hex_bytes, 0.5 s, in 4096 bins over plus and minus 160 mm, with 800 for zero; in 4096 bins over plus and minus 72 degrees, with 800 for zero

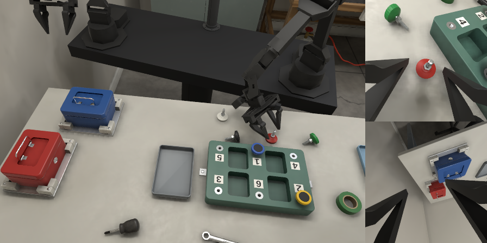R -413 515 795, -3 84 -54, 99 -6 -15, 66. L 314 714 532, 45 74 -50, -73 -1 -68, 60. Camera 748, 2 78 62, 100 -2 0

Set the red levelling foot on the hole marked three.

800800800800800800000783807929800800800178
